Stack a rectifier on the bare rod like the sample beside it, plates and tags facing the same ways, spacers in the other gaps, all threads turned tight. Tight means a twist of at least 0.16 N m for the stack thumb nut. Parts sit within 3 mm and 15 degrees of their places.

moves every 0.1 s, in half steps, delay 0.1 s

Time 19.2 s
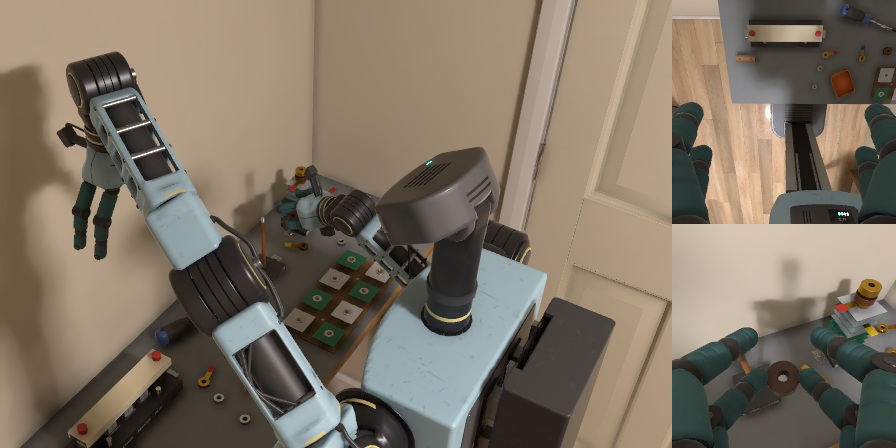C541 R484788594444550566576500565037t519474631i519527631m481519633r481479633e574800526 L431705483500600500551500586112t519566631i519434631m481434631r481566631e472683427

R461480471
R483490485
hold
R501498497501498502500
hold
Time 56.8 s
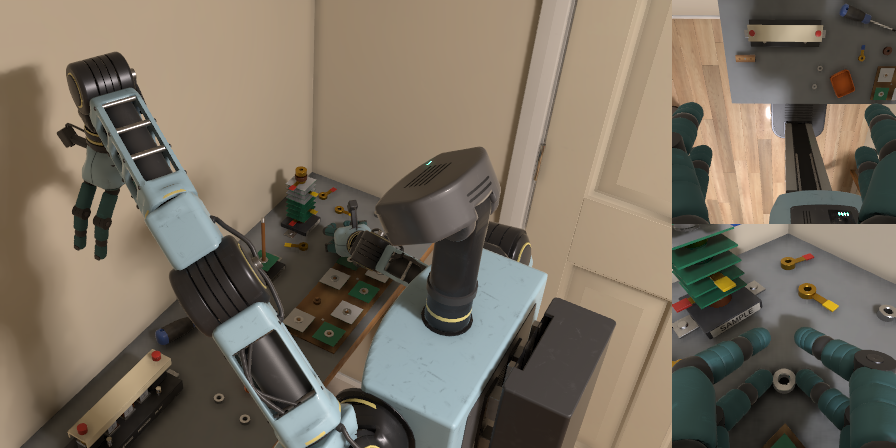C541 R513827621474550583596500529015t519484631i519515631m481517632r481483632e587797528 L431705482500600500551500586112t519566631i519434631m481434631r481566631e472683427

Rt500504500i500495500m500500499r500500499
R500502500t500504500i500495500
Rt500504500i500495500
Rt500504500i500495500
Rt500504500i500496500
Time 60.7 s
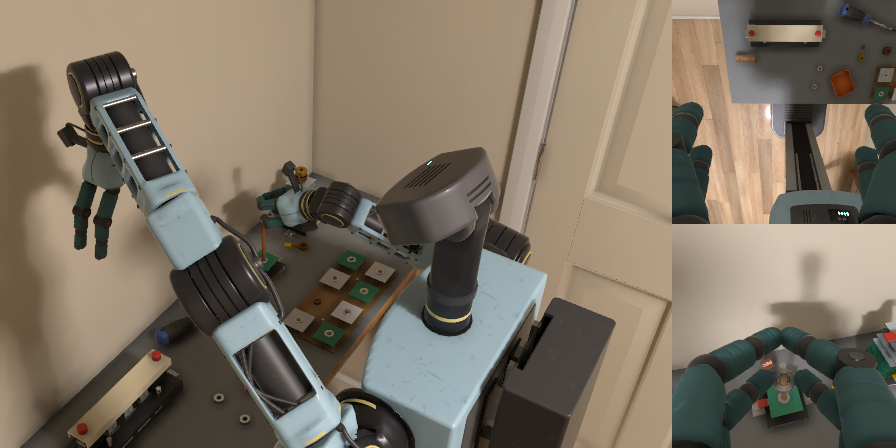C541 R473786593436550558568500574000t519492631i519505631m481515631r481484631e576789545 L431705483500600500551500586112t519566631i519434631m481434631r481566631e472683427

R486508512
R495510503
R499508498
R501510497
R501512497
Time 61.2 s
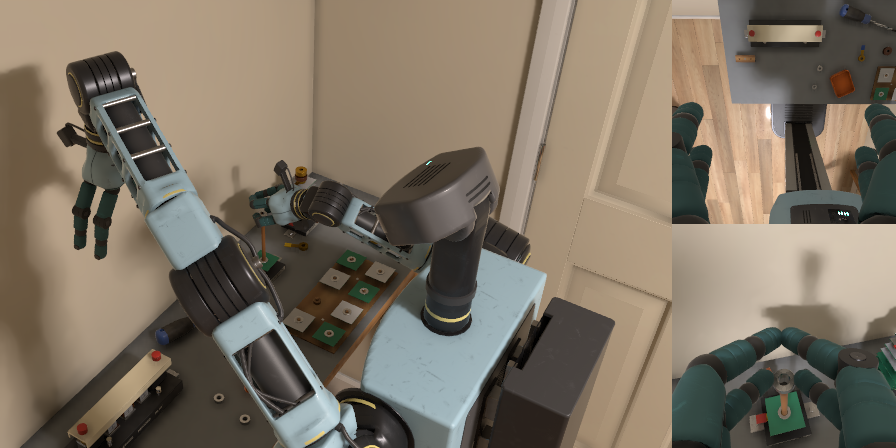C541 R470788596436550559568500574000t519492631i519505631m481515631r481484631e573790545 L431705483500600500551500586112t519566631i519434631m481434631r481566631e472683427

R501516497
R502524496
R502536496e507504493
R502556499e511508488
R502572499e509510482
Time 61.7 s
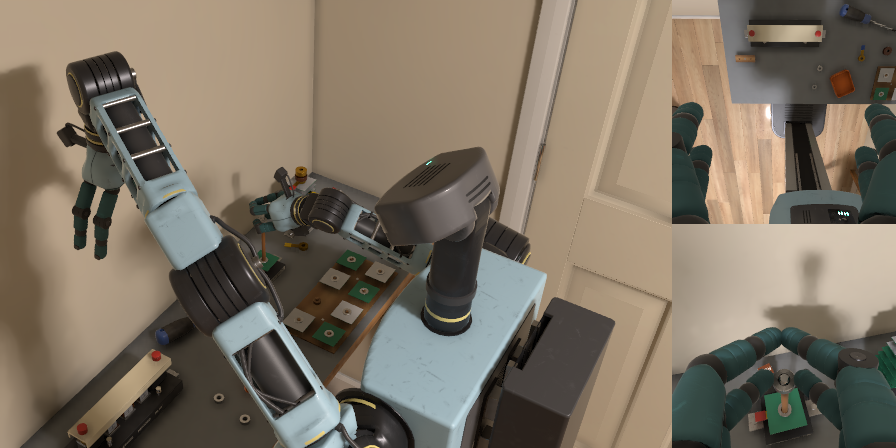C541 R470793596436550559568500574000t519492631i519505631m481516631r481484631e574791544 L431705483500600500551500586112t519566631i519434631m481434631r481566631e472683427

R501584497e508516476
R501584497e505516475
R501586497e502516474
R502576499e499514477
R502556499e496510483
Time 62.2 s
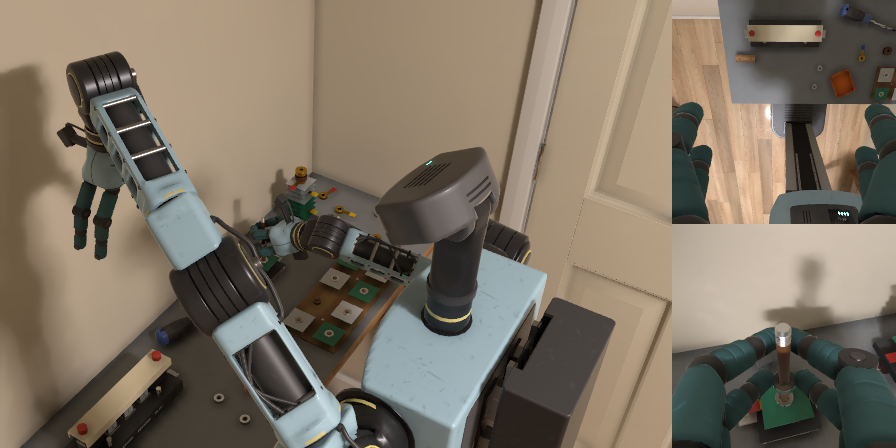C541 R469810596436550559568500574000t519492631i519505631m481515631r481484631e577793539 L431705483500600500551500586112t519566631i519434631m481434631r481566631e472683427

R501532497e496506491
Ri500496498
hold
hold
hold
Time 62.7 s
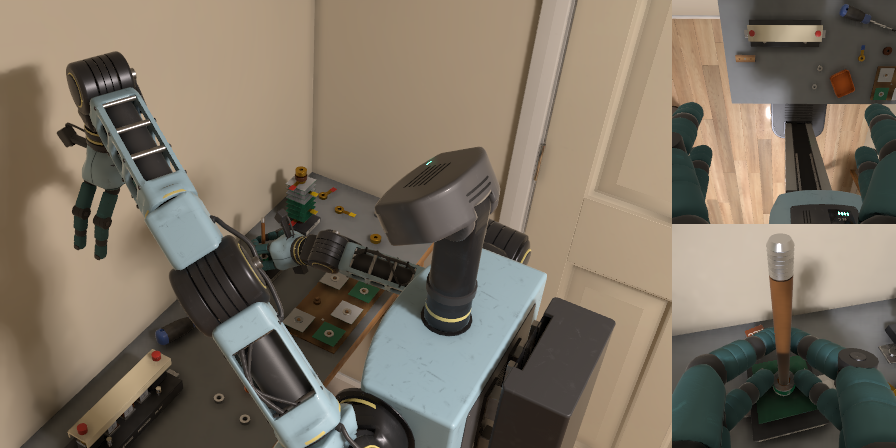C541 R470818596436550559568500574000t519492631i519505631m481515631r481484631e577795537 L431705483500600500551500586112t519566631i519434631m481434631r481566631e472683427

hold
hold
R502500499t500500499i500498499m500497499r500504498
Rt500490501i500510501m500504500r500496499
Rt500477501i500525501m500515501r500486500
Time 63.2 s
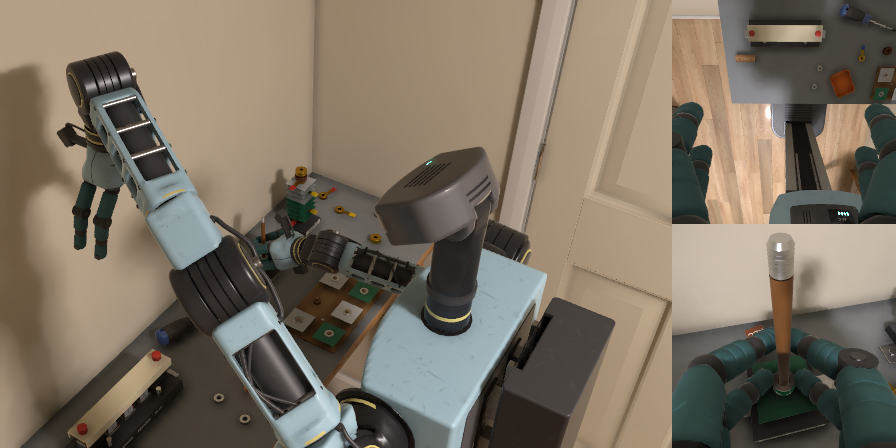C541 R470818596436550559568500574000t519492631i519505631m481515631r481484631e577795537 L431705483500600500551500586112t519566631i519434631m481434631r481566631e472683427

R502496496t500475500i500531500m500519500r500481500
R506482491t500482499
R517464482i500512499
R544446461t500497500m500504500
R574440441501500497500e577488489
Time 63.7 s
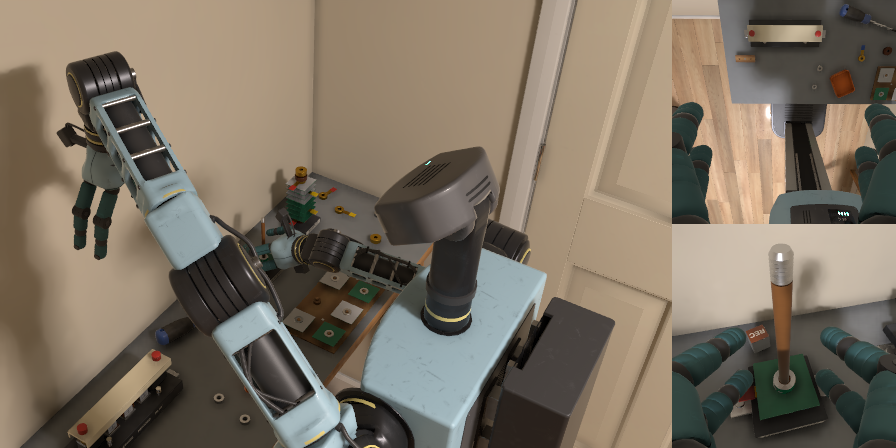C541 R470816595436550559568500574054t519464631i519535631m481534631r481466631e578795537 L431705483500600500551500586112t519566631i519434631m481434631r481566631e472683427

R610464438496494493500e614470491
R633494447491488489500t500501500i500499500e641444495
R648520462487482484500
R649532468486478483500
R646536470487478480500
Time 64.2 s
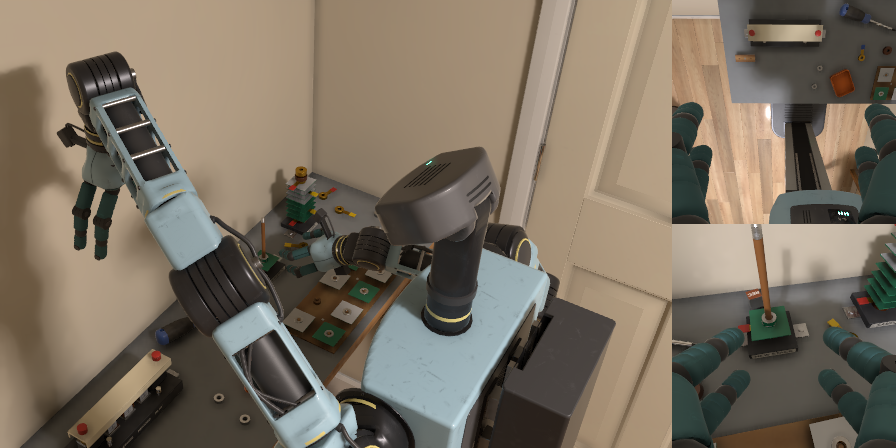C541 R493810584436555553563500577055t519464631i519536631m481535631r481465631e602787535 L431705482500600500551500586112t519566631i519434631m481434631r481566631e472683427

R635536472488480482500
R608528478490484485500
R579520485494490487500e549448472
R545510492497494492500e524478479
R521504496e510496486
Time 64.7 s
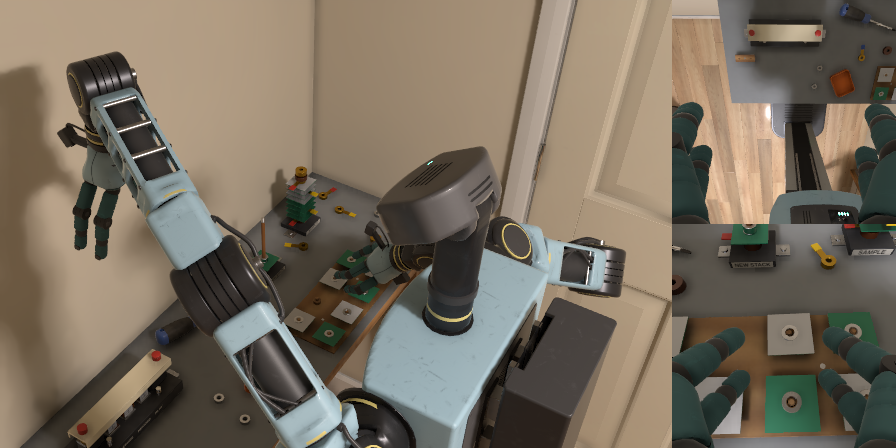C541 R520818579436567538552500586055t519464631i519535631m481535631r481465631e625767530 L431705482500600500551500586112t519566631i519434631m481434631r481566631e472683427

hold
hold
hold
hold
R503514498e496514491
R504528499e492526481
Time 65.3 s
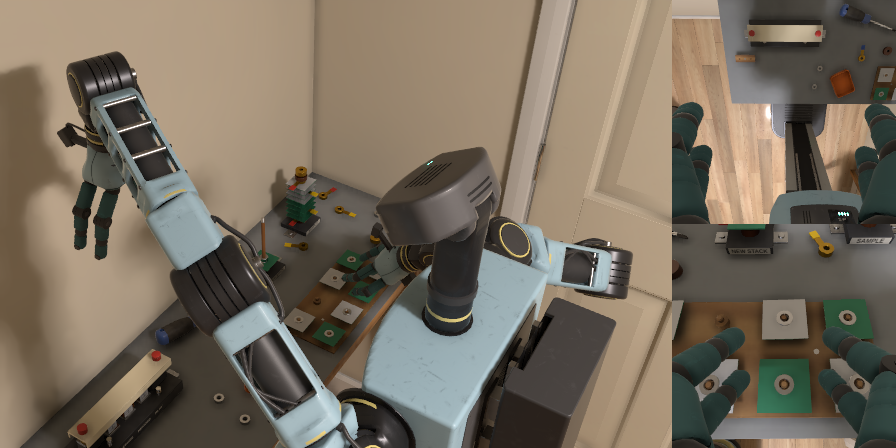C541 R522818578437568538551500586055t519464631i519535631m481535631r481465631e626766528 L431705483500600500551500586112t519566631i519434631m481434631r481566631e472683427

R504538499e489530481
R503536498e491522489
R501524497
R501512497
hold
